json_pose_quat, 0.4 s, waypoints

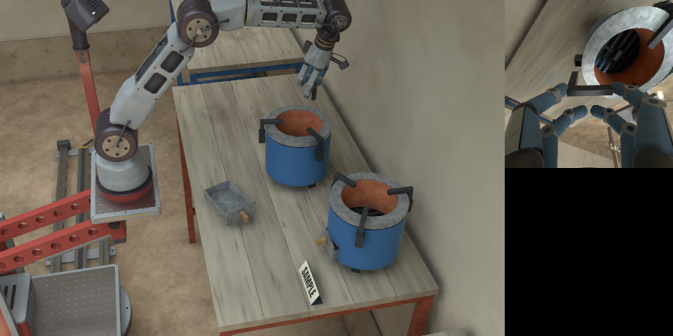R 886 15 275, -21 18 -96, -64 -77 0, 62, tips 18 -37 146, 18 41 146, -18 10 141, -18 -10 141. Base. Camera 415 -1476 1205, 15 76 -63, 98 -20 -1
{"arm": {"position": [0.886, 0.015, 0.275], "rotation": [0.048, -0.931, 0.337, 0.130], "gripper": 0.062, "thumb": [0.018, -0.037, 0.146], "index": [0.018, 0.041, 0.146], "middle": [-0.018, 0.010, 0.141], "ring": [-0.018, -0.010, 0.141]}, "base": [0.000, 0.000, 0.000]}

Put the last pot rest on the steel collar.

{"arm": {"position": [0.886, 0.015, 0.242], "rotation": [0.049, -0.930, 0.341, 0.129], "gripper": 0.047, "thumb": [0.018, -0.017, 0.142], "index": [0.018, 0.009, 0.139], "ring": [-0.018, -0.009, 0.140]}}
